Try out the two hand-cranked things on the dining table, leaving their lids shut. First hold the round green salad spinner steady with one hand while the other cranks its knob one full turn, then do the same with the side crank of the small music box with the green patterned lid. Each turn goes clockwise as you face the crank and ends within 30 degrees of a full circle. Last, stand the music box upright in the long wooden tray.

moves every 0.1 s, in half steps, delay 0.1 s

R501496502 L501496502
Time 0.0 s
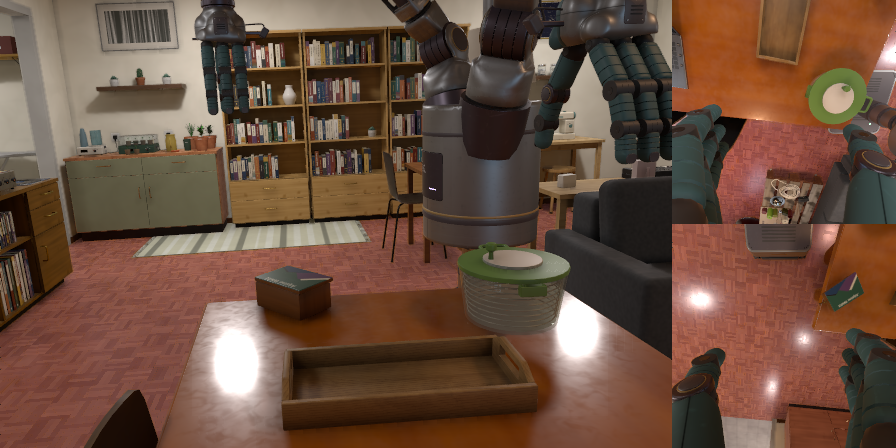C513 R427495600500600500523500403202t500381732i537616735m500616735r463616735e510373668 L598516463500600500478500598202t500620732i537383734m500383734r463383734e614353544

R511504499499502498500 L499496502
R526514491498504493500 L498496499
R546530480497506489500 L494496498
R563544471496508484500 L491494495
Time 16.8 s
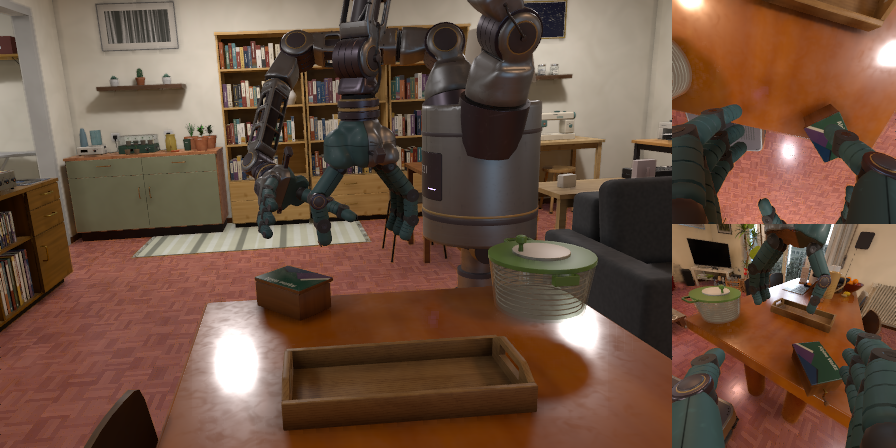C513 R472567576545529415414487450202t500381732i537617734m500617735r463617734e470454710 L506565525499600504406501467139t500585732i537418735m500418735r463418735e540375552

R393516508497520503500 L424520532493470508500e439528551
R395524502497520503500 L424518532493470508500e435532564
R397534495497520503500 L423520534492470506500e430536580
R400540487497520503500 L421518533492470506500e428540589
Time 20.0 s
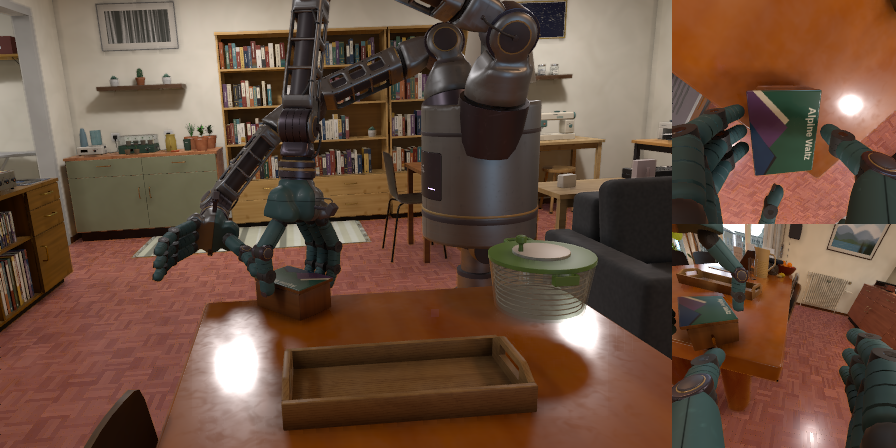C513 R413593564513526404404480482202t500381732i537617734m500617735r463617734e477497689 L470597538492599490433487427129t500580732i537422734m500422734r463422734e504408583

Lt500502500i500499500m500499500r500499500
hold
L501496502
hold
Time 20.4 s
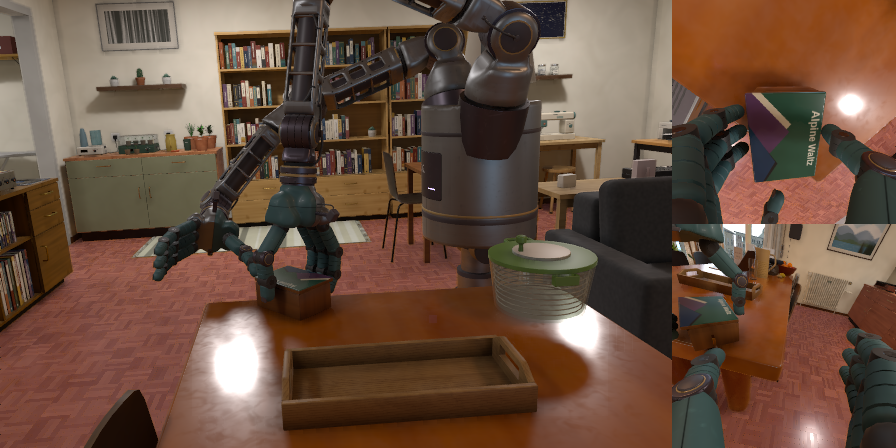C513 R413593564513526404404480482202t500381732i537617734m500617735r463617734e477497689 L470599538492599490433487427131t500581732i537422734m500422734r463422734e504409581

hold
hold
R502496501 Lt500494500i500506500m500506500r500506500
R502496499 Lt500489500i500511500m500511500r500511500
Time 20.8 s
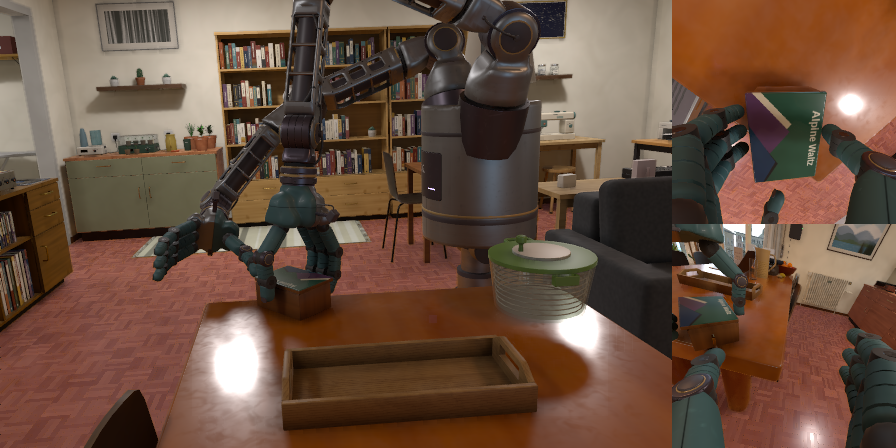C513 R413593564513526404404480482202t500381732i537617734m500617735r463617734e477497688 L470599538492599490433487427130t500581732i537422734m500422734r463422734e504409581

R502498494 Lt500488500i500512500m500512500r500512500
R502498492 Li500512500m500512500r500512500
R501500490 Lt500495500i500512500m500512500r500512500
R501500490500502500500 Lt500495500i500512500m500512500r500512500
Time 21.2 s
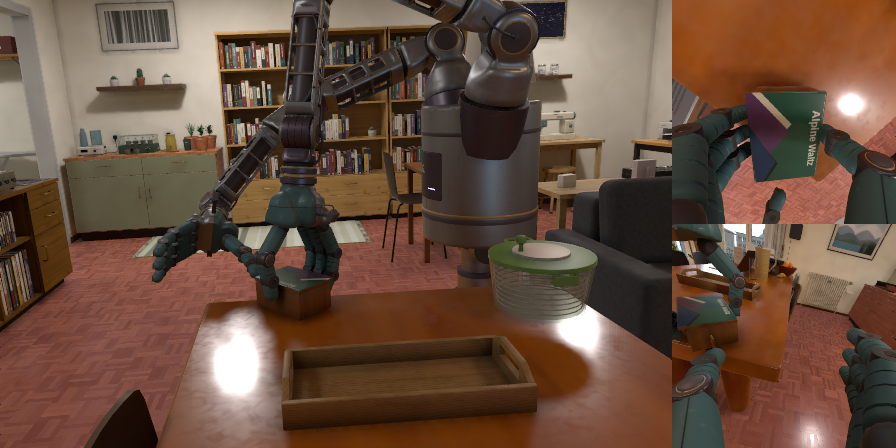C513 R412593562513526404404480482202t500381732i537617734m500617735r463617734e478498686 L470599538491599490433487427104t500570732i537437734m500437734r463437734e504409581

R503500490 Lt500498500i500512500m500512500r500512500
R500498494 Lt500500499i500505500m500505500r500505500
R499496496 Lt500494500i500501500m500501500r500501500
Lt500486498i500502499m500502499r500502499
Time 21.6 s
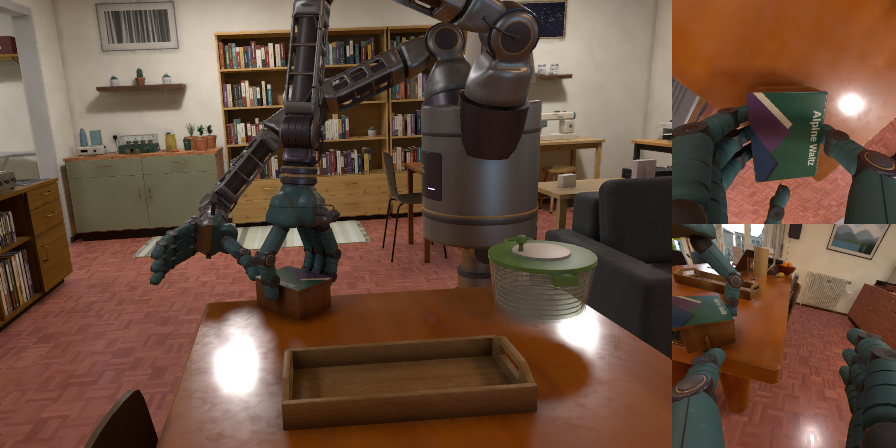C513 R412594560512526404404480482202t500381732i537617734m500617735r463617734e478500684 L470599538492599490433487427098t500570732i537444735m500444735r463443735e504409581

R504496499 Lt500481498i500505499m500505499r500505499
Lm500507499r500507499
Lt500483498i500510499m500510499r500510499
hold
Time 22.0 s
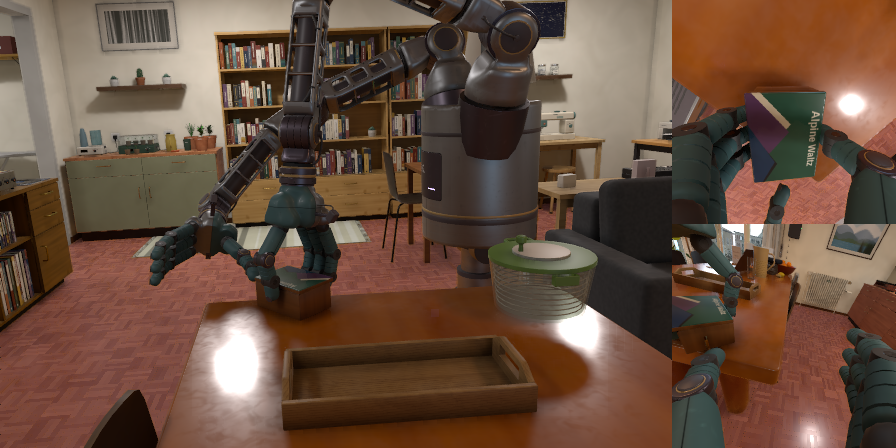C513 R412594560512526404404480482202t500381732i537617734m500617735r463617734e478500684 L470599538492599491433488427096t500567731i537443734m500442734r463442734e504409582

hold
Li500509499
R504498495
R507502483
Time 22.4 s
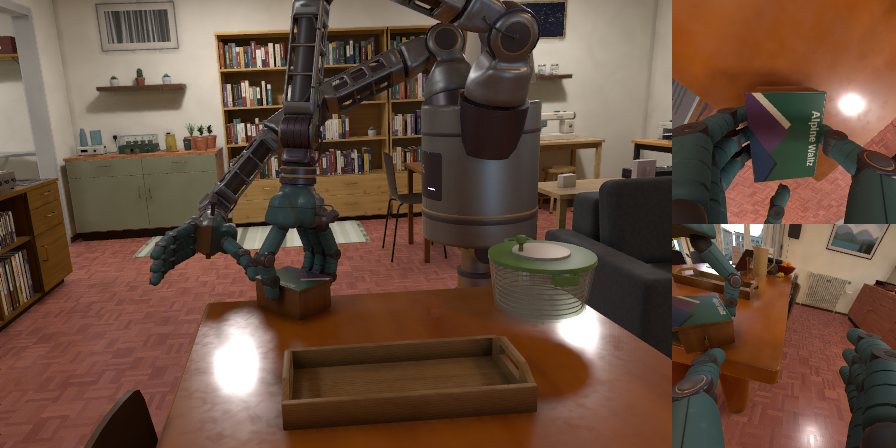C513 R412594560512526404404480482202t500381732i537617734m500617735r463617734e479500684 L470599538492599491433488427096t500567731i537443734m500443734r463443734e504409582

R512508468
R515510456 L504496501
R515510456
R514506469
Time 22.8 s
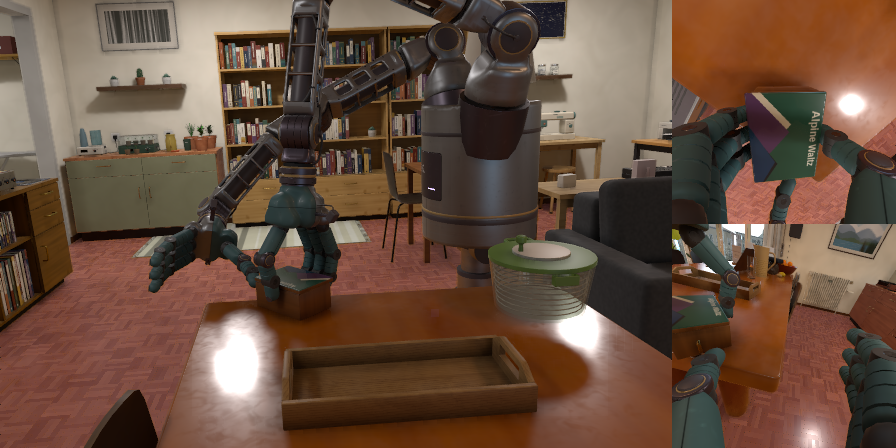C513 R414597551513526404404481481202t500381732i537617734m500617735r463617734e482506675 L470599538492599491433488427096t500567731i537443734m500443734r463443734e504409581

R508504486
R507504498
R510508509
R516512515
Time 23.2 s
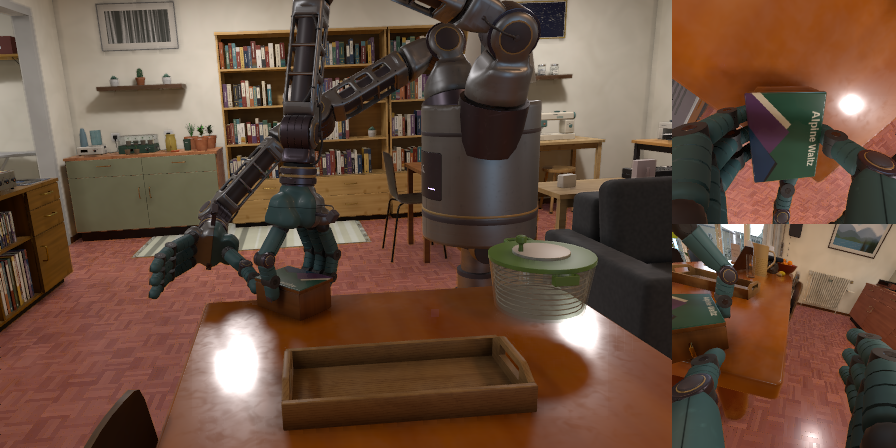C513 R415600550513526404404480482202t500381732i537617734m500617735r463617734e484508674 L470599538492599491433488427096t500567731i537443734m500443734r463443734e504409581

R521510521
R522502523
R525496528
R529494529
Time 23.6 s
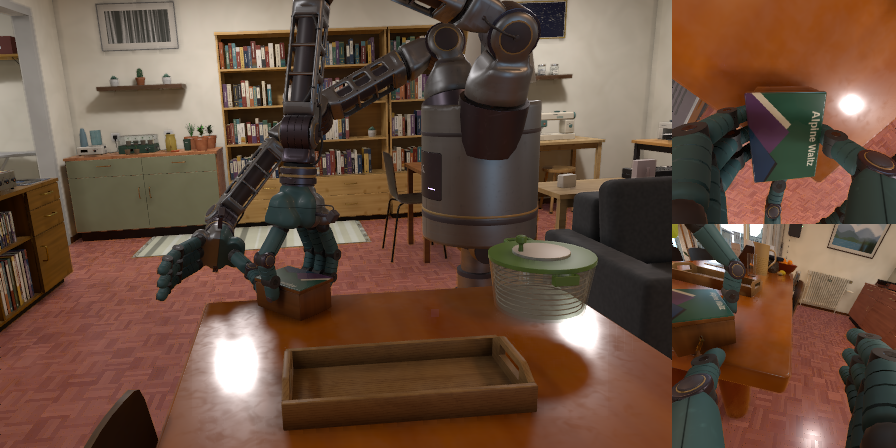C513 R419602554511526404404480483202t500381732i537617734m500617735r463617734e480504682 L470599538492599491433488427096t500567731i537443734m500443734r463443734e504409581

R527492529500498500500t500499500
R524486524
R519480520
R516470517
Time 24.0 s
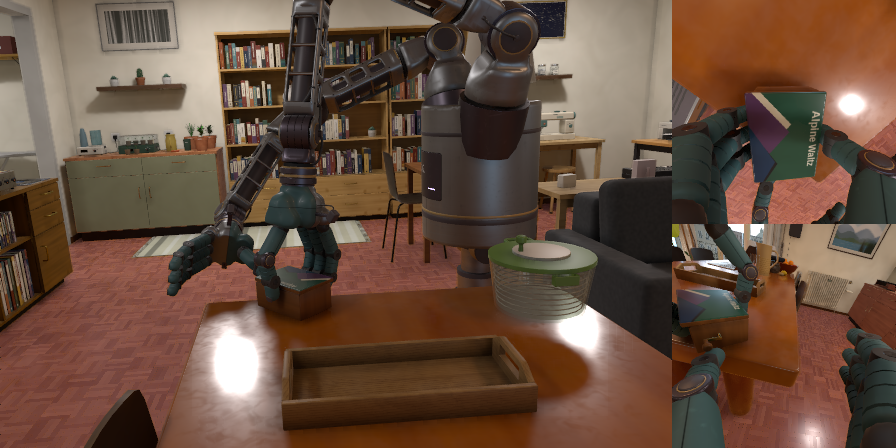C513 R424600558511526404404479483202t500380732i537617734m500617735r463617734e477498691 L470599538492599491433488427096t500567731i537443734m500443734r463443734e504409581

R511466514
R507462506
R501462498
R496464493
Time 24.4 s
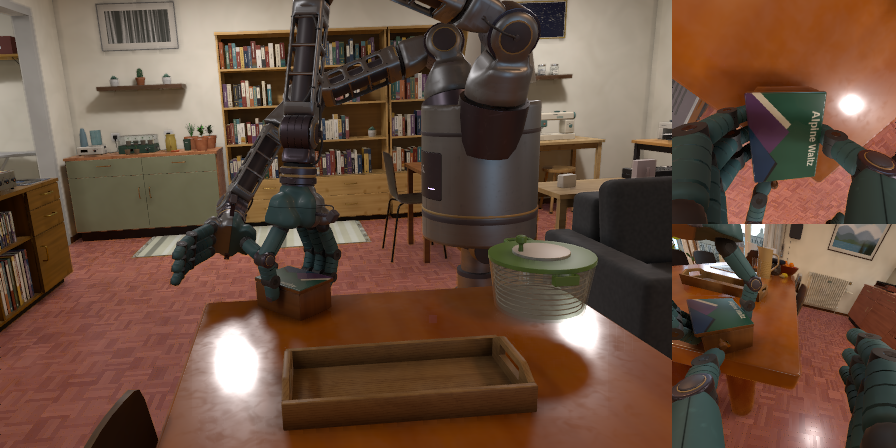C513 R425594560511526404404480483202t500380732i537617734m500617735r463617734e474491696 L470599538492599491433488427096t500567731i537443734m500443734r463443734e504409581

R489466486
R484472483t500501500
R483480480 L501496502499502502500
R482488478
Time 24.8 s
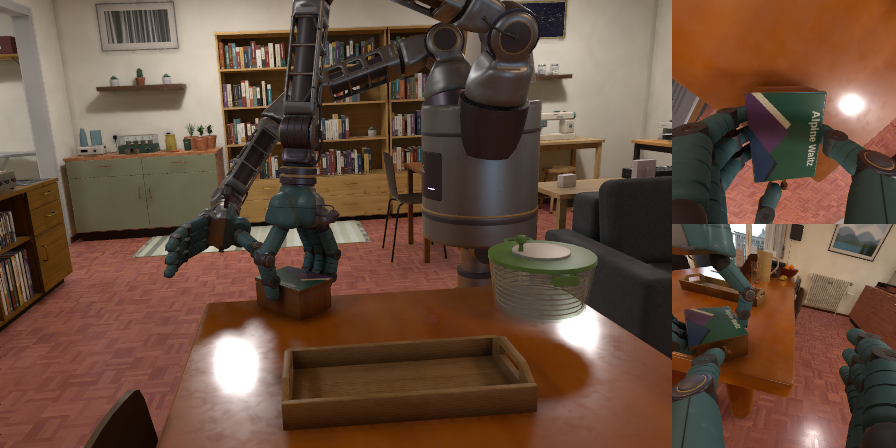C513 R421589556513526404404480482202t500380732i537617734m500617735r463617734e474489692 L470599538492599491433488427096t500567731i537443734m500443734r463443734e504409581

R480496475
R480504477
R481510480
R484518483
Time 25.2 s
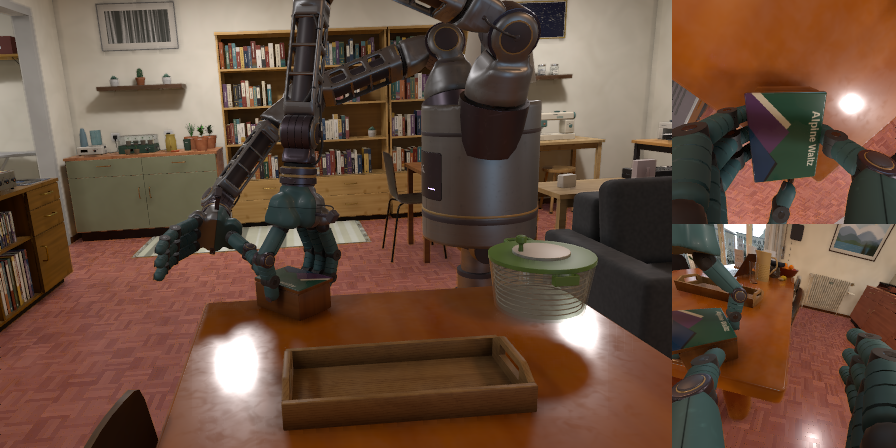C513 R417590551514526404404480481202t500381732i537617734m500617735r463617734e477495683 L470599538491599491432488427096t500567731i537443734m500443734r463443734e504409581

R489524486 L503496503
R494528492
R499526498
R502522501
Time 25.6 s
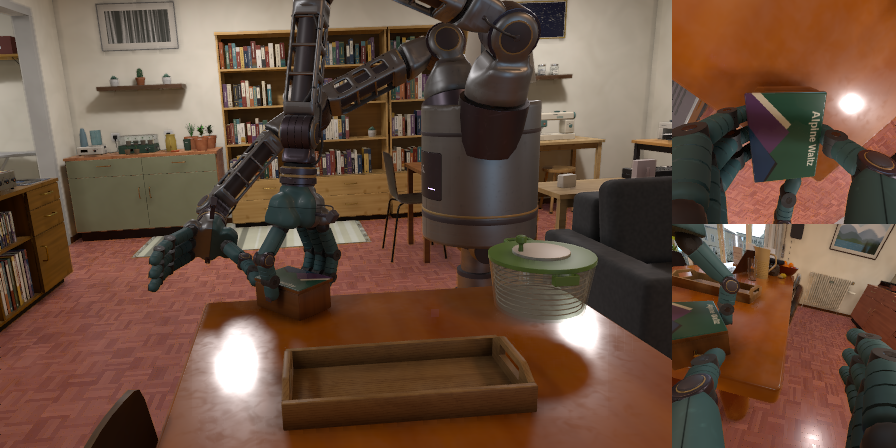C513 R415596549514526404404480481202t500381732i537617734m500617735r463617734e482505675 L470599538491599491432488427096t500567731i537443734m500443734r463443734e504409581

R505518504
R508514507
R506508508
R507502506
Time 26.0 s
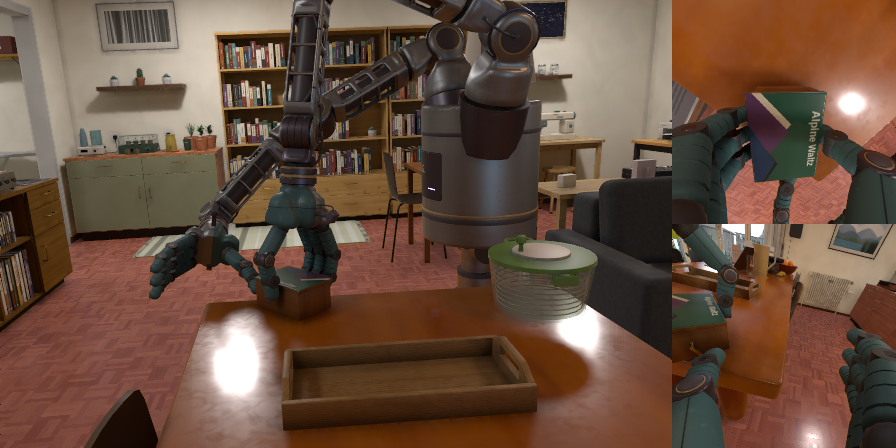C513 R415600550513526404404480482202t500381732i537617734m500617735r463617734e484509673 L470599538491599491432488427096t500567731i537443734m500443734r463443734e504409581

R506496508 L503496503
R500490513t500499500
R498486522
R495482530
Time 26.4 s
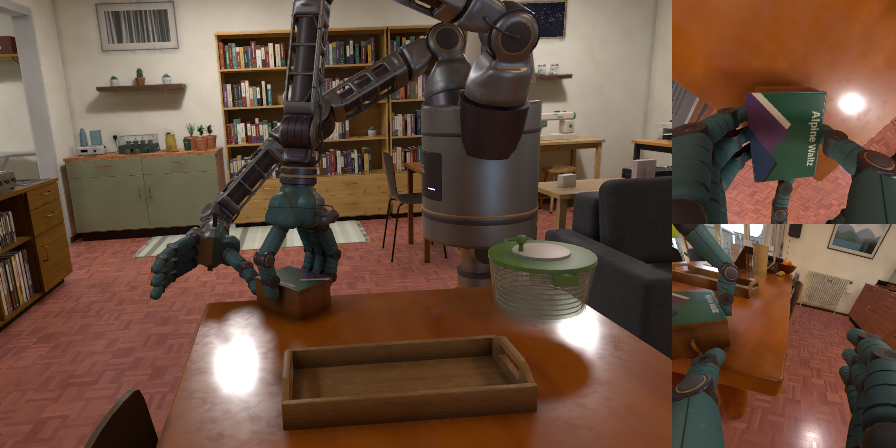C513 R415600552512526404404480482202t500380732i537617734m500617735r463617734e483508676 L470599538491599491432488427096t500567731i537443734m500443734r463443734e504409581

R494480536
R494482534t500501500
R499488523
R503492511
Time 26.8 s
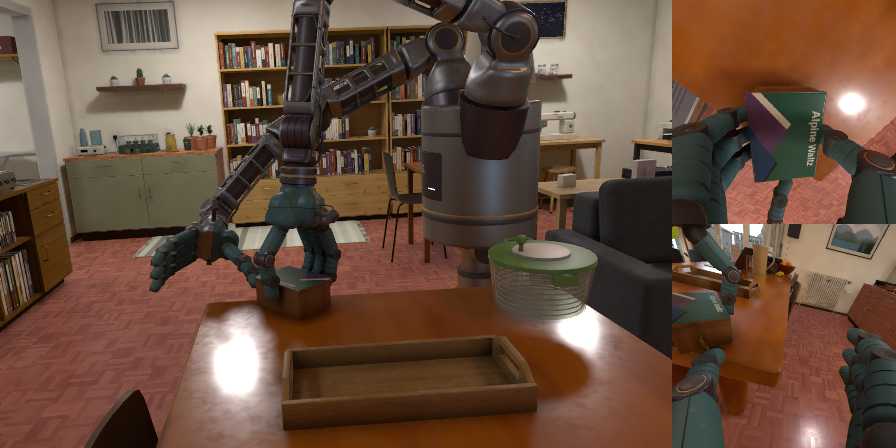C513 R413597558512526404404480483202t500381732i537617734m500617735r463617734e480504682 L470599538491599491432488427096t500567731i537443734m500443734r463443734e504409581

hold
hold
hold
hold
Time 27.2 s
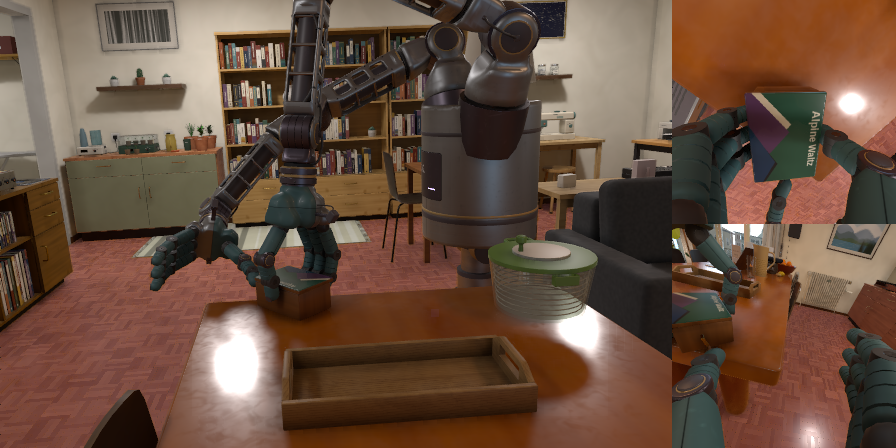C513 R413597558512526404404480482202t500381732i537617734m500617735r463617734e480504681 L470599538491599491432488427096t500567731i537443734m500443734r463443734e504409581

R505494504
hold
hold
hold
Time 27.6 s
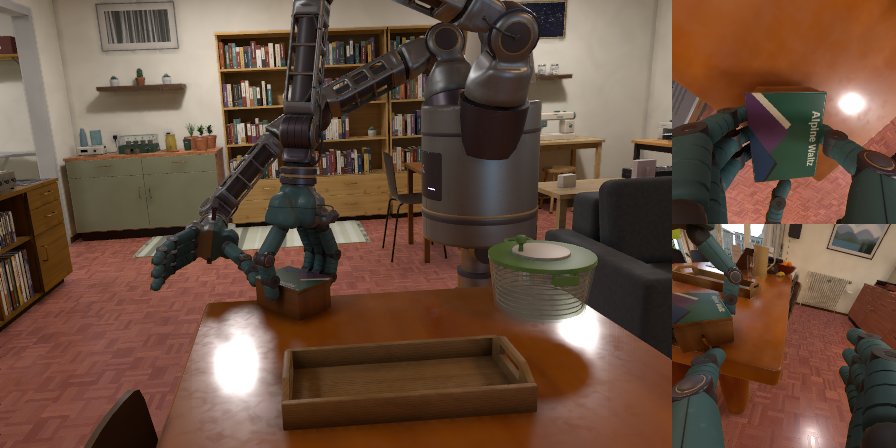C513 R413597558512526404404480482202t500381732i537617734m500617735r463617734e480504682 L470599538491599491432488427096t500567731i537443734m500443734r463443734e504409581

R503494503 Lt500491500i500505500m500505500r500505500
R505492506 Lt500499500i500501500m500500501r500500501
R503492509 Lt500501500i500499500m500499500r500499500
R500492513 Lt500501500i500498500m500498500r500498500
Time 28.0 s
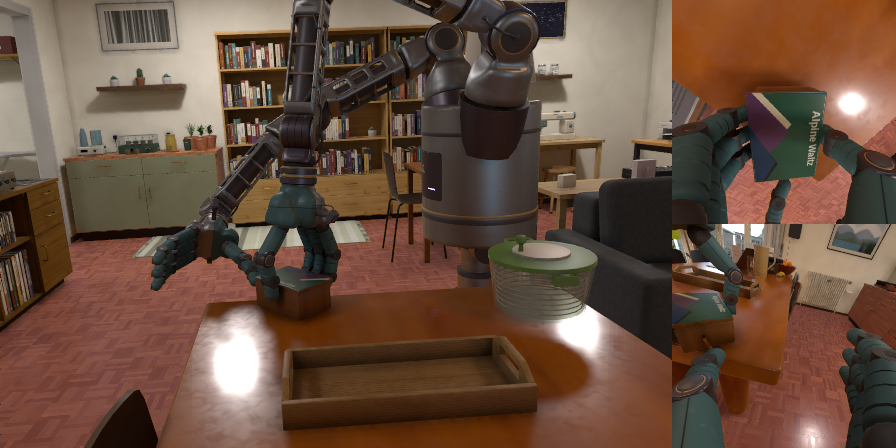C513 R413597559512526404404480482202t500381732i537617734m500617735r463617734e480503683 L470599538491599491432488427098t500569732i537443735m500442735r463442735e504409580

R500490515 Lt500501500i500497500m500497500r500497500
R499488516 Lt500502500i500497500m500497500r500497500
R499488518 Lt500508500i500488500m500488500r500488500
R498488522 Lt500515500i500483500m500484500r500484500
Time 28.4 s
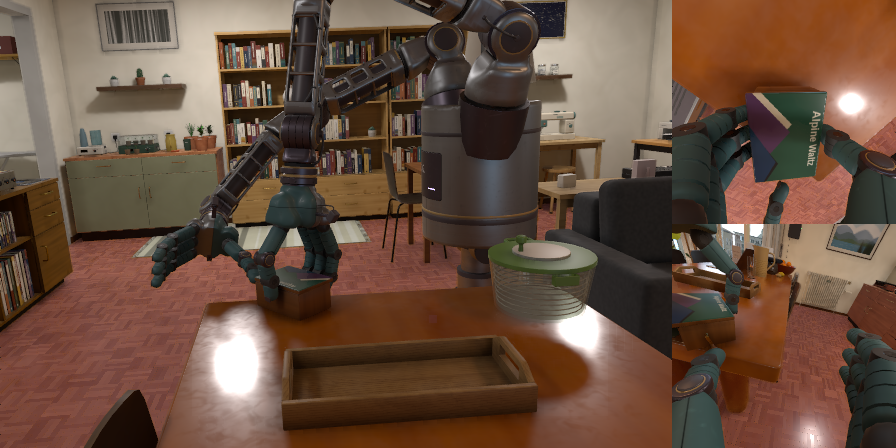C513 R412596562512526404404480482202t500381732i537617734m500617735r463617734e479501685 L470599538491599491432487427105t500572732i537438735m500438735r463438735e504409580

R499486525 Lt500518500i500480500m500480500r500480500
R498484529 L502494501t500519500i500481500m500481500r500481500
R497482530 L502480501t500516500i500482500m500481500r500482500
R497482530 L502464501500502500500t500517500i500482500m500482499r500482499
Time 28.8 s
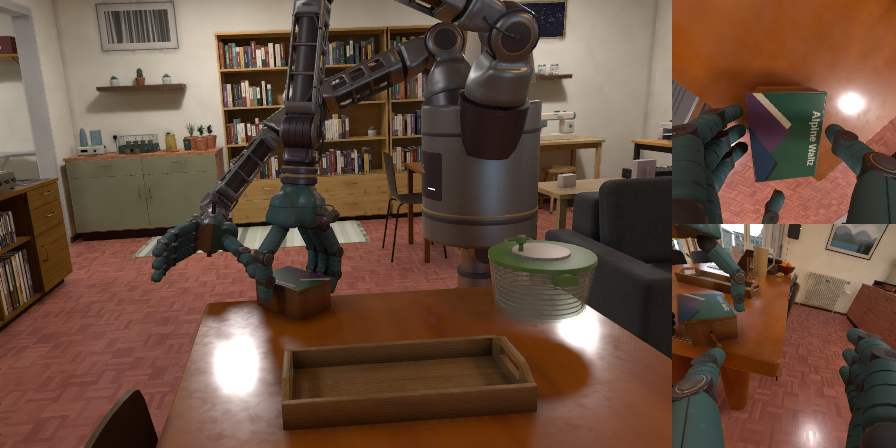C513 R411594567512526404404480483202t500381732i537617734m500617735r463617734e477498690 L470598538491599491432487428150t500592732i537414735m500414735r463414735e505408580

R497482530 L500440500501510498500t500518500i500482500m500482499r500482499
R495482530 L499424502499520496500t500511500i500487499m500487499r500487499
R498482527 L500430500500530494500t500506500
R499482525 L500448500500536492500t500503500r500497500
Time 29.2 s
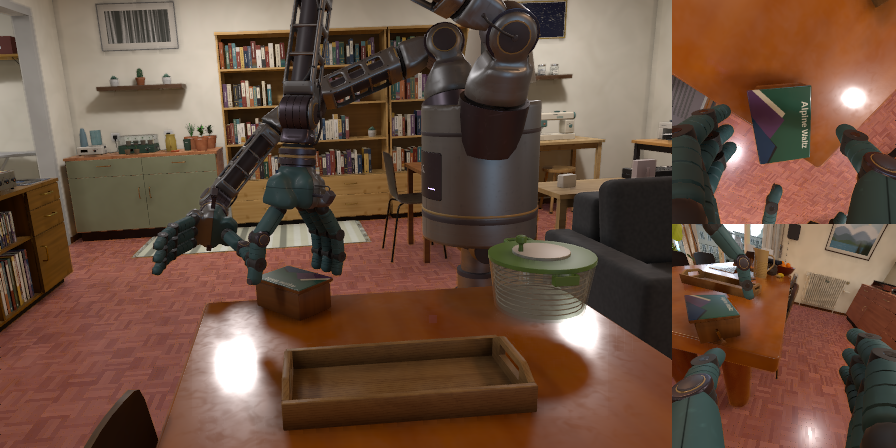C513 R410591573512526404404480482202t500381732i537617734m500617735r463617734e476495695 L470584538492599492423488437183t500607732i537397735m500396734r463396734e508399586

R498486520 L499464498500540492500t500501500m500499500
R499488518 L496470499500540492500i500499500
R499486516 L498474499498538491500t500499500
R499486516 L500476500498538491500
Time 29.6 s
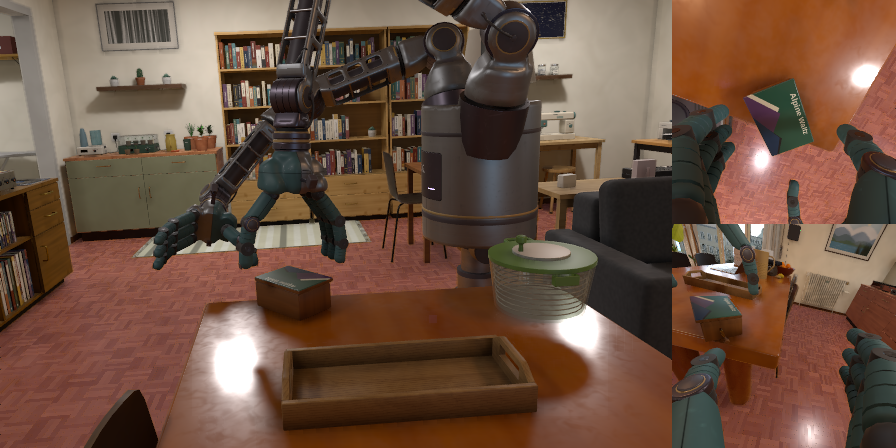C513 R409589577512526404404480483202t500381732i537617734m500617735r463617734e475493698 L469578537496600494408494462185t500608732i537395734m500395734r463395734e510396589

R500488515 L498480499500538494500
R500490513 L499482498500538494500
R502490509e501504490 L499486498500538494500
R502492507 L500490500500538492500
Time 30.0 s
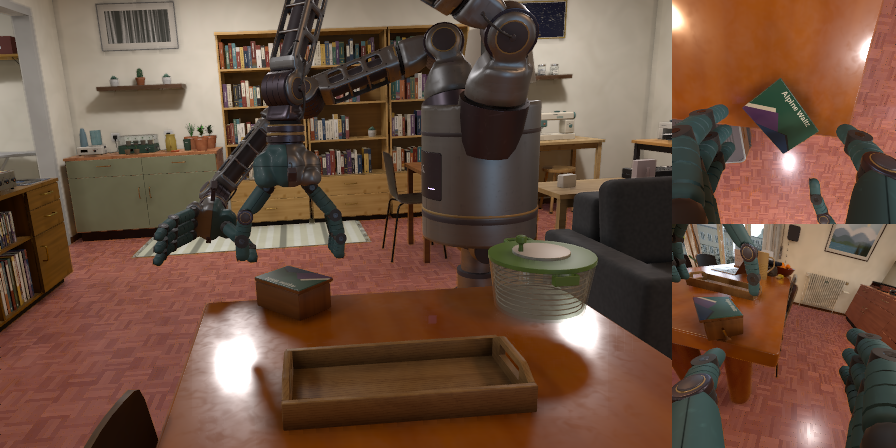C513 R408587579512526404404480482202t500381732i537617734m500617735r463617734e474491700 L469575537499600494401499490184t500608732i537395734m500395734r463395734e510395589

R503492505 L498494499500538492500
R501494504 L500498500502538494500
R501494504 L498502499502538494500
L499506498500538494500
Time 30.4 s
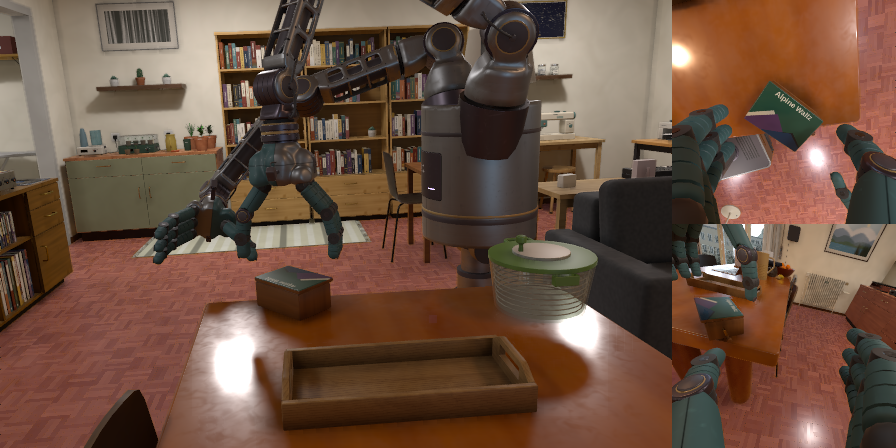C513 R408587580512526404404480482202t500381732i537617734m500617735r463617734e474490700 L468575537503600495402504519184t500608732i537395734m500395734r463395734e510396587

L498512499500538494500
L498516501500538494500
L500520500500536494500
L500524500500536494500
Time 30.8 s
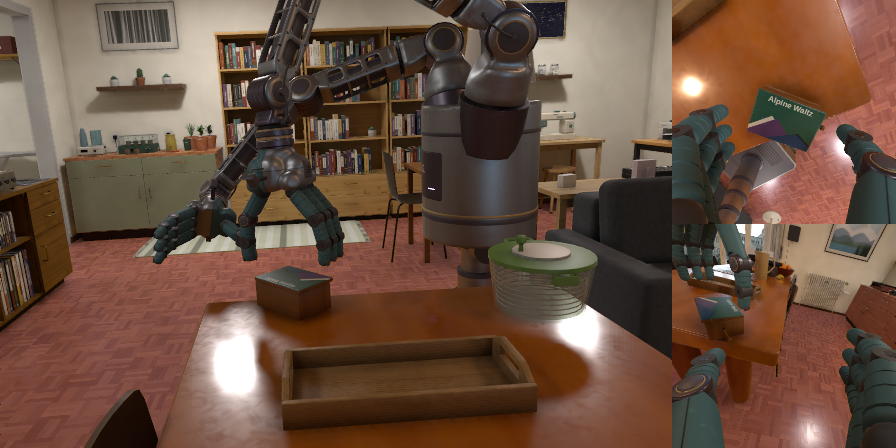C513 R408587580512526404404480482202t500381732i537617734m500617735r463617734e474490700 L468579537507600493412510546184t500608732i537395734m500395734r463395734e508400587

L501524498501532496500
L500520500501526496500
L500514500501518498500
L499508502500510500500
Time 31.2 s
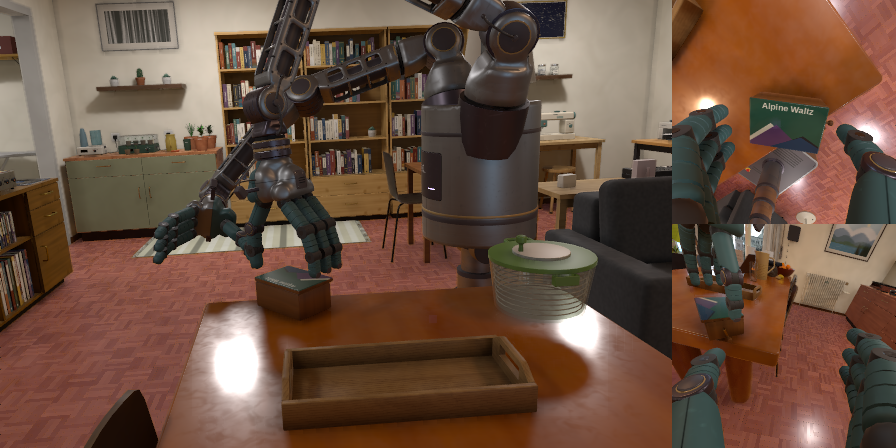C513 R408587580512526404404480482202t500381732i537617734m500617735r463617734e474490700 L468584536510599492423512563184t500608732i537395734m500395734r463395735e506404585

L502502501500504500500
hold
hold
hold
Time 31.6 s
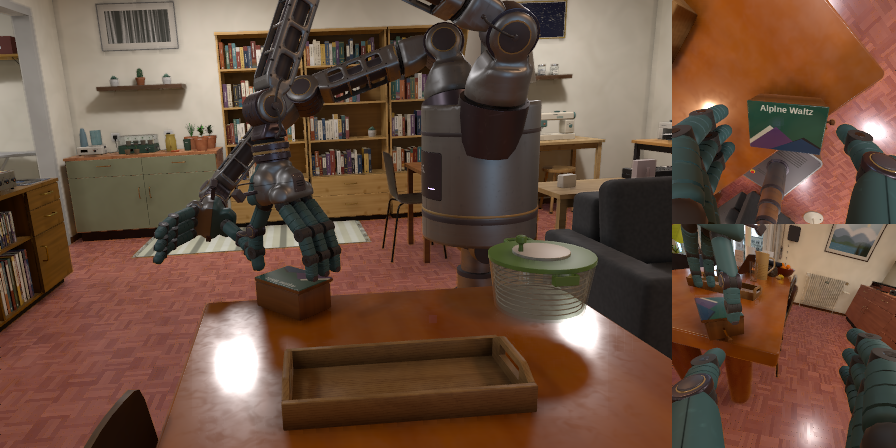C513 R408587580512526404404480482202t500381732i537617734m500617735r463617734e474490700 L468585536510599492425512564184t500608732i537395734m500395734r463395734e505405585

hold
hold
R502498501
hold
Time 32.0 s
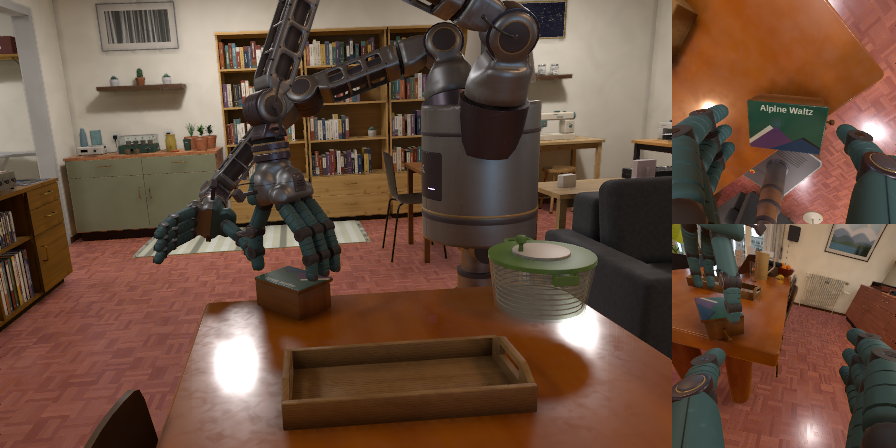C513 R408587580512526404404480482202t500381732i537617734m500617735r463617734e474490700 L468585536509599492424512564184t500608732i537395734m500395734r463395735e505404585

hold
hold
L502506501t500495500i500505500m500505500r500505500
L500518500
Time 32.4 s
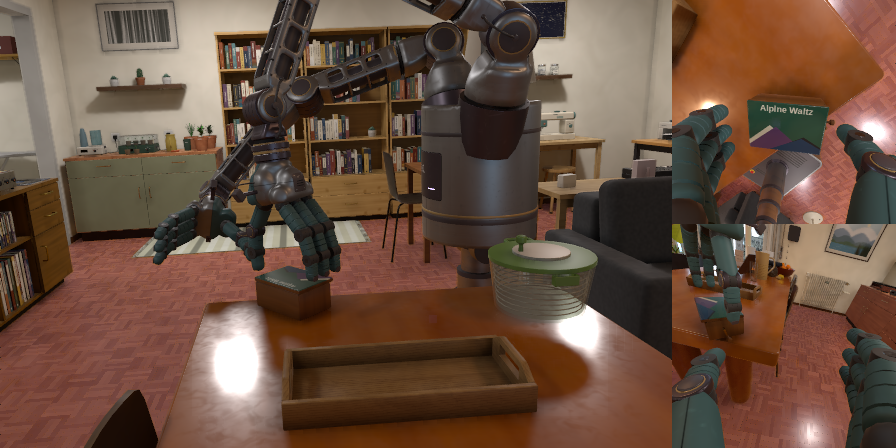C513 R408587580512526404404480482202t500381732i537617734m500617735r463617734e474490700 L467585536509599492424512564183t500607732i537396734m500396734r463396735e505405584

R502496501 L499538498
L497552497t500497501i500503501m500502501r500502501
L499554498t500501500i500501500m500501500r500501500
L499546498t500500501i500502500m500502500r500502500
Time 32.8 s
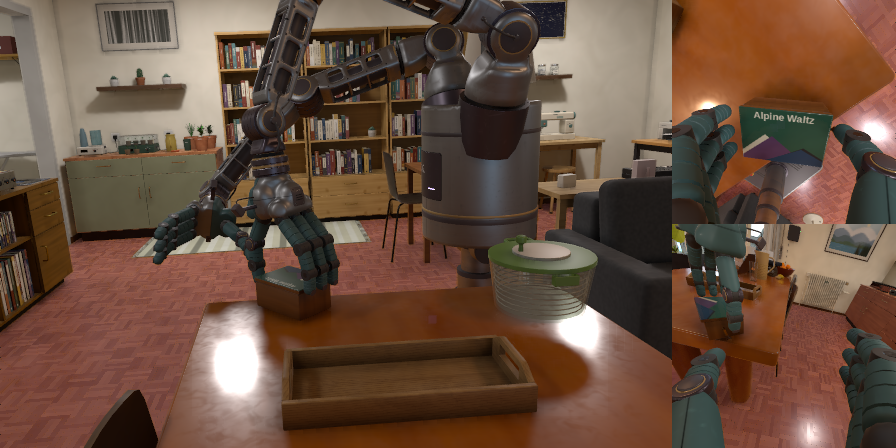C513 R408587580512526404404480482202t500381732i537617734m500617735r463617734e474490700 L467596536510599492424513564174t500603733i537401735m500400735r463400735e502414583

L499532498t500493502i500504501m500505501r500505501
L502520499t500499499i500499500m500499500r500499500
L500506500
hold
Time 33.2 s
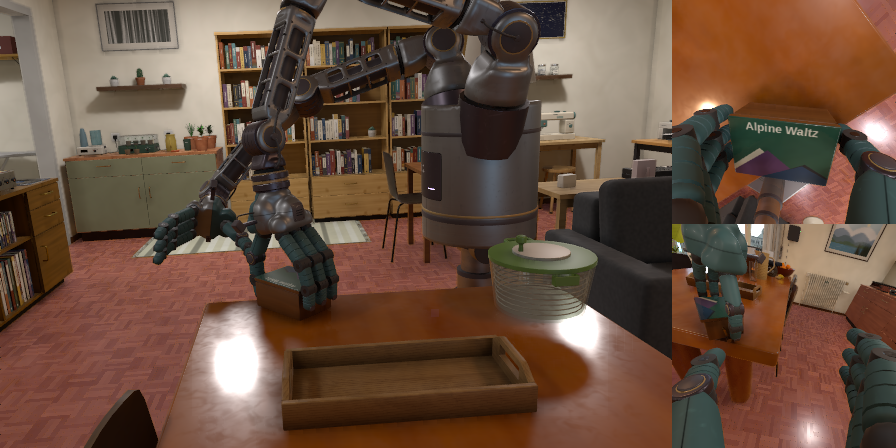C513 R408587580512526404404480482202t500381732i537617734m500617735r463617734e474490700 L466601535510599492424512564171t500601733i537402735m500402735r463402735e500418581

hold
hold
Lt500495500i500505500m500505500r500504500
Lt500489500i500511500m500511500r500510500
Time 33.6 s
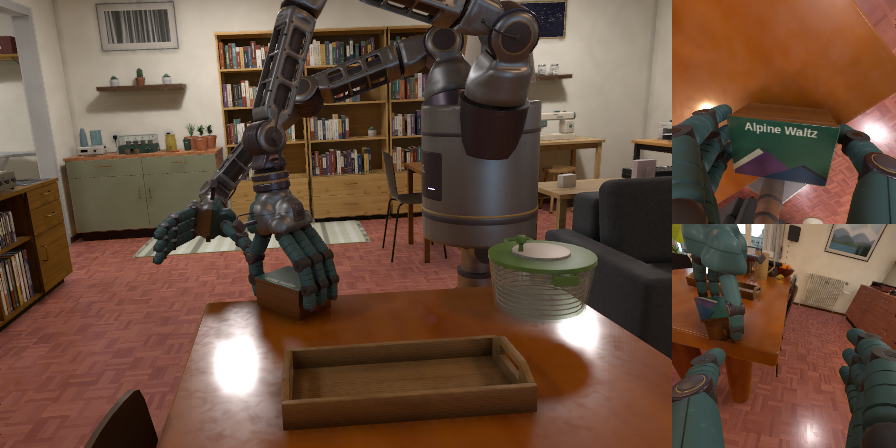C513 R408587580512526404404480482202t500381732i537617734m500617735r463617734e474490700 L466601535509599492424512564172t500602732i537401735m500401735r463401735e500418581

Lt500489500i500512500m500511500r500511500
Lt500491500i500512500m500511500r500511500
Lt500494500i500512500m500512500r500511500
Lt500495500i500512500m500499500r500498500
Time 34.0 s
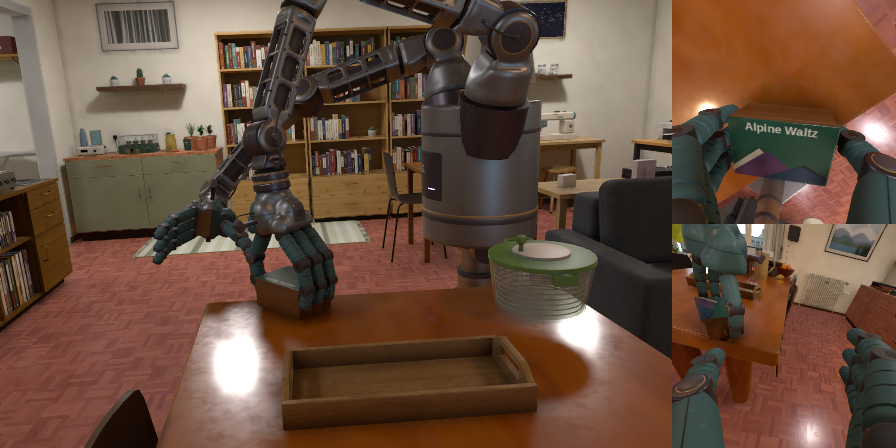C513 R408587580512526404404480482202t500381732i537617734m500617735r463617734e474491700 L467601535510599492424512564149t500591732i537415734m500414735r463412735e500418581

Lt500500501i500501500m500501500r500501500
Lt500497501i500503500m500504500r500504500
R502496501 Lt500488502i500508501m500510501r500510501
Lt500481502i500513501m500513501r500513501
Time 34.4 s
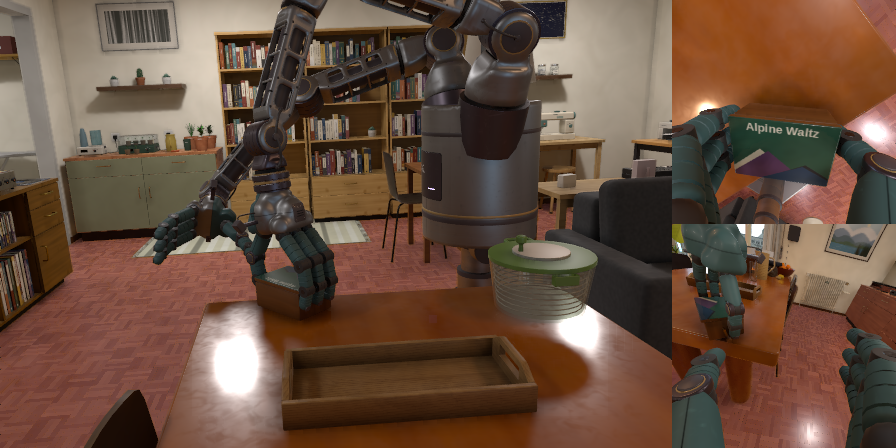C513 R408587580512526404404480482202t500381732i537617734m500617735r463617734e474491700 L467601535509599492424512564147t500590732i537416734m500414734r463412735e500418581

L499496504
Lt500479500i500516500m500516500r500516500
hold
Lt500479500
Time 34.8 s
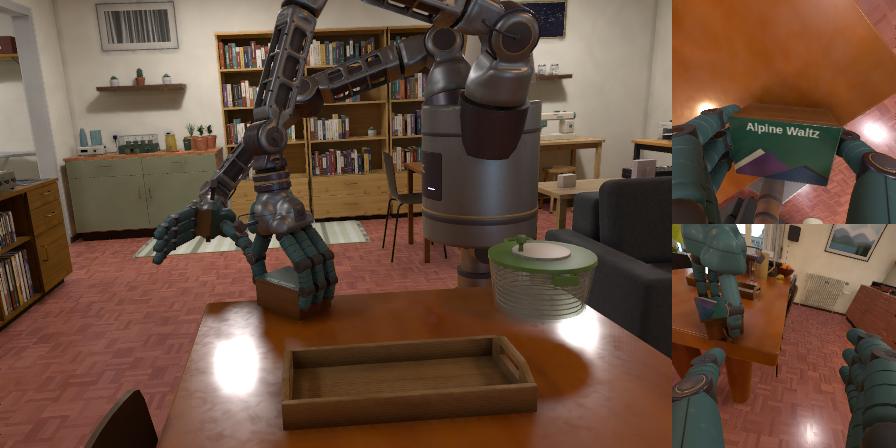C513 R408587580512526404404480482202t500381732i537617734m500617735r463617734e474491700 L467601535509599493424512564145t500589732i537418734m500416734r463414734e501418581

Li500514501m500514501r500514501
hold
hold
hold
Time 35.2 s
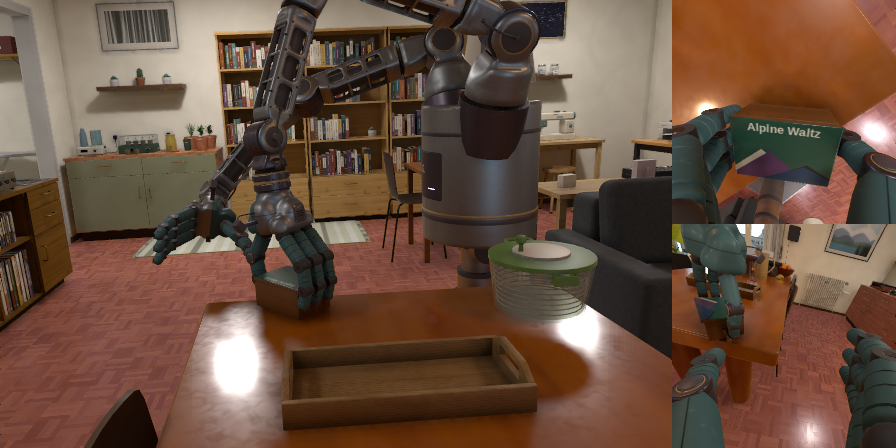C513 R408587580512526404404480482202t500381732i537617734m500617735r463617734e474491700 L466601535509599492424512564145t500590732i537418734m500417734r463415734e500418581

hold
L500484500
L502470499
L507444490498498499500e513468500
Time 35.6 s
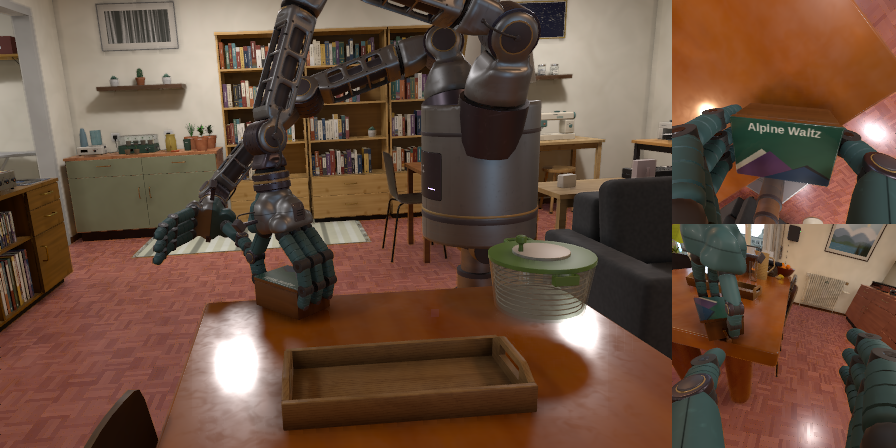C513 R408587580512526404404480482202t500381732i537617734m500617735r463617734e474491700 L466600535509599492424512564145t500591732i537419735m500417735r463416735e501416582

L515426477500494500500e519456491
L529424452500488500500e523460473
L542442429501482498500
L550462410501478498500
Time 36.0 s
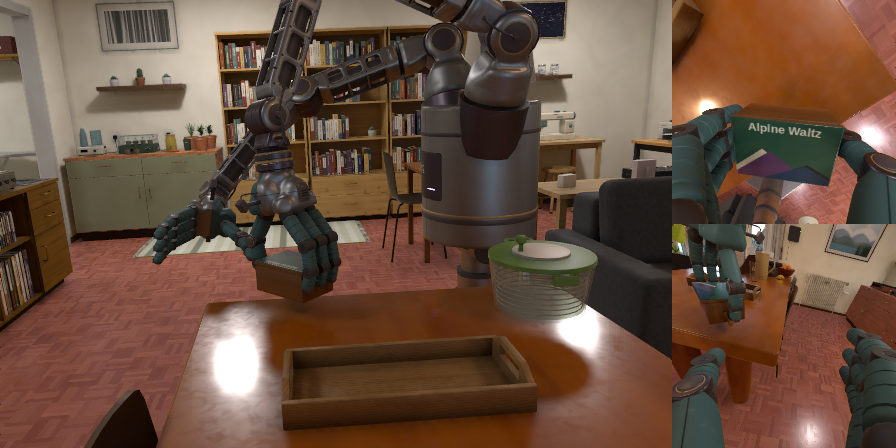C513 R408587580512526404404480482202t500381732i537617734m500617735r463617734e474491700 L471587526509599492420512558145t500591732i537420735m500418735r463416735e506407577

L552474409502478499500
L552476409502478501500
L551474411500478500500
R503494503 L550474415500478500500
